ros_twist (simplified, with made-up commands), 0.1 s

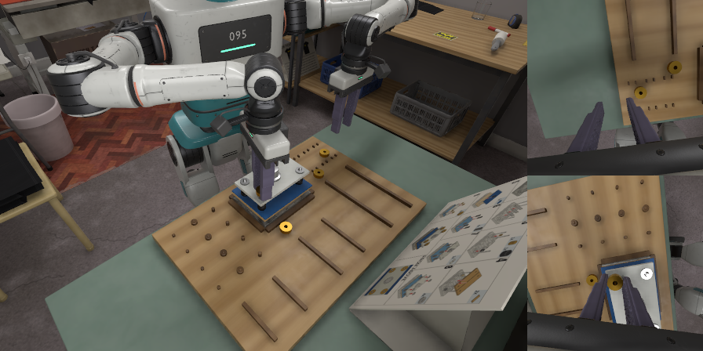R 481 -121 122, 0 0 -100, -99 12 0, 27. L 359 212 103, 0 0 -100, 20 -98 0, 42. Base. Camera 890 -369 619, -62 38 -69, 51 86 1

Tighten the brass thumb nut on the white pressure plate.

right_twist: {linear: {x: 0.000, y: 0.000, z: 0.000}, angular: {x: 0.00, y: -0.01, z: -2.14}}
right_gripper: {position: 0.022}
left_twist: {linear: {x: 0.000, y: 0.000, z: 0.000}, angular: {x: 0.00, y: 0.00, z: 0.00}}
left_gripper: {position: 0.042}
cmd_vel: {linear: {x: 0.000, y: 0.000}, angular: {z: 0.00}}
